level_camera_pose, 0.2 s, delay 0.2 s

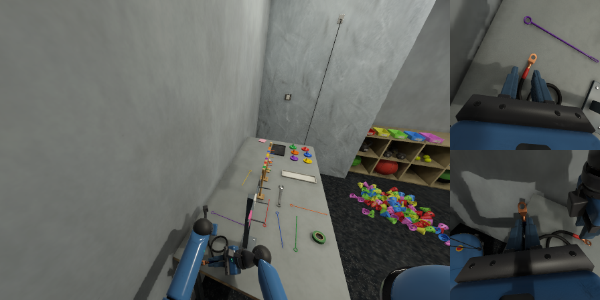R -56 748 323, -88 46 11, -7 -37 93, 9. L -80 768 486, 4 85 52, 100 1 -10, 28. Base. Camera 814, 0 50 87, 100 0 0
R486687331412546511493463593009 L480692371504585552600501490028 B500500500

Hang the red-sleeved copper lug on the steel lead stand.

R486687331412546511493463593000 L481698374505586551599501489028
